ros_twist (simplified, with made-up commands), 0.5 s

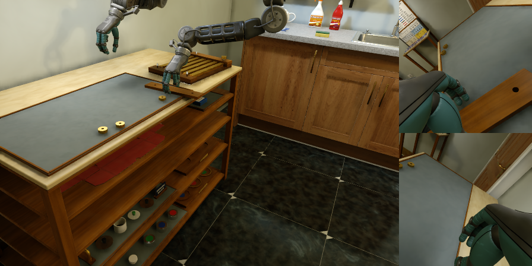R 384 -222 976, 0 0 -100, 100 -1 0, 26, tips 15 27 124, 24 67 125, 6 67 125, -10 40 66. L 283 50 850, -1 2 -100, -99 -17 1, 64, tips 15 -7 125, 24 -86 126, 6 -87 126, -10 -40 66. Base. Camera 1135 831 1295, -70 -51 -50, -61 79 5

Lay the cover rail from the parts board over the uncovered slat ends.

right_twist: {linear: {x: 0.000, y: 0.000, z: 0.000}, angular: {x: 0.00, y: 0.00, z: 0.00}}
right_gripper: {position: 0.026}
right_thumb: {thumb_x: 0.000, thumb_y: 0.000, thumb_z: 0.000}
right_index: {index_x: 0.000, index_y: 0.000, index_z: 0.000}
right_middle: {middle_x: 0.000, middle_y: 0.000, middle_z: 0.000}
right_ring: {ring_x: 0.000, ring_y: 0.000, ring_z: 0.000}
left_twist: {linear: {x: 0.000, y: 0.000, z: -0.006}, angular: {x: 0.00, y: 0.00, z: 0.00}}
left_gripper: {position: 0.056}
left_thumb: {thumb_x: 0.000, thumb_y: -0.008, thumb_z: 0.000}
left_index: {index_x: 0.000, index_y: 0.010, index_z: 0.000}
left_middle: {middle_x: 0.000, middle_y: 0.010, middle_z: 0.000}
left_ring: {ring_x: 0.000, ring_y: 0.000, ring_z: 0.000}
cmd_vel: {linear: {x: 0.000, y: 0.000}, angular: {z: 0.000}}
